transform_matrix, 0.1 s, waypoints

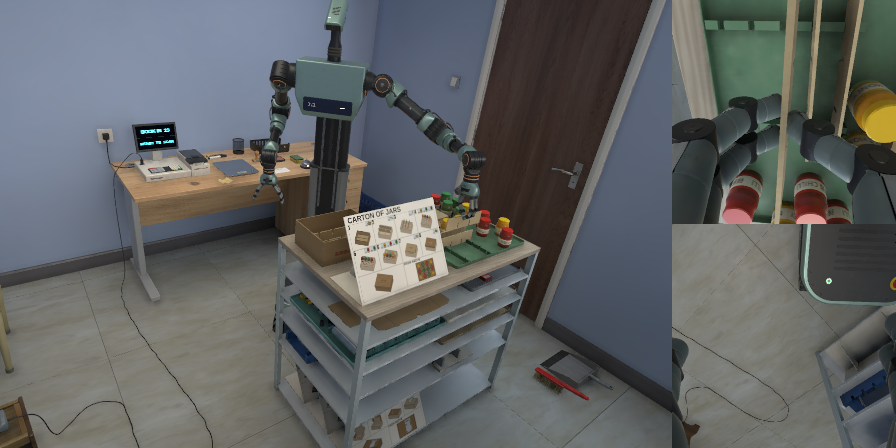R 98 -277 802, 0 1 -100, -9 100 1, 126, tips 0 -75 146, 12 74 147, -12 74 147. L 436 663 1021, 6 6 -100, -73 -67 -9, 0, tips 0 8 144, 12 -7 146, -12 -7 146. Base. Camera 2151 357 1751, -89 -11 -45, -17 98 9
right matrix: -0.996 -0.086 0.001 0.098 -0.086 0.996 0.008 -0.277 -0.002 0.008 -1.000 0.802; gripper: 0.126; thumb: 0.000 -0.075 0.146; index: 0.012 0.074 0.147; middle: -0.012 0.074 0.147
left matrix: 0.678 -0.733 0.062 0.436 -0.735 -0.675 0.062 0.663 -0.003 -0.088 -0.996 1.021; gripper: 0.000; thumb: 0.000 0.008 0.144; index: 0.012 -0.007 0.146; middle: -0.012 -0.007 0.146
base: 0.000 0.000 0.000

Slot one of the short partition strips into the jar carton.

right matrix: -0.997 -0.083 -0.004 0.098 -0.083 0.997 0.004 -0.277 0.004 0.004 -1.000 0.802
left matrix: 0.512 -0.856 0.074 0.441 -0.859 -0.511 0.042 0.584 0.002 -0.085 -0.996 1.030; gripper: 0.001; thumb: 0.000 -0.016 0.130; index: 0.012 0.012 0.136; middle: -0.012 0.012 0.136
